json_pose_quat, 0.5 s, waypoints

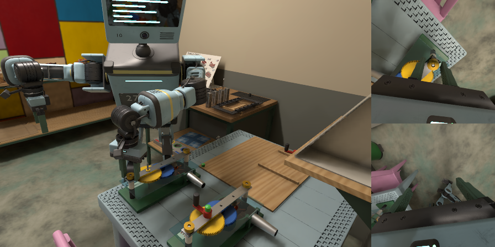R 393 -388 932, 1 0 -100, -81 -58 -1, 110. L 608 -23 833, 0 -1 -100, -39 -92 1, 38. Base. Camera 1263 96 1308, -91 9 -40, 9 100 2
{"right": {"position": [0.393, -0.388, 0.932], "rotation": [0.001, -0.889, 0.457, -0.004], "gripper": 0.110}, "left": {"position": [0.608, -0.023, 0.833], "rotation": [0.003, 0.980, -0.201, 0.001], "gripper": 0.038}, "base": [0.000, 0.000, 0.000]}

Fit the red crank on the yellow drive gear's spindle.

{"right": {"position": [0.393, -0.389, 0.932]}, "left": {"position": [0.604, -0.013, 0.853], "rotation": [0.003, 0.980, -0.198, -0.002]}}
